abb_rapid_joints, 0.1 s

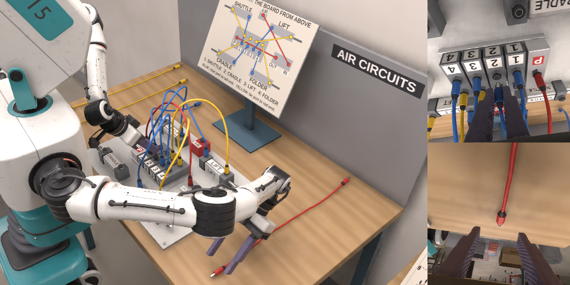R joints 96 50 -122 76 115 -107 18, 339 -393 40, -70 -4 -71, 6 -100 0, 62. L joints 115 10 -115 133 65 -81 130, 390 44 103, 60 3 -80, -5 100 1, 14. Torso joints 385. Base. Camera -70 -924 1000, 45 62 -64, 81 -59 0
T_ROB_R: MoveAbsJ [95.9,50.1,-122.3,76.0,115.2,-107.0,17.6], vmax, fine, tool0;
T_ROB_R: g_MoveTo 61.6;
T_ROB_L: MoveAbsJ [115.2,9.8,-114.6,133.1,64.5,-80.7,130.3], vmax, fine, tool0;
T_ROB_L: g_MoveTo 14.5;
Set_torso [384.6];
Set_base [0.0,0.0,0.0];

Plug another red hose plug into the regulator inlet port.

T_ROB_R: MoveAbsJ [93.6,49.3,-122.2,74.5,114.6,-105.4,16.8], vmax, fine, tool0;
T_ROB_R: g_MoveTo 26.7;
T_ROB_L: MoveAbsJ [114.1,9.3,-115.8,133.6,62.3,-81.1,132.0], vmax, fine, tool0;
T_ROB_L: g_MoveTo 0.0;
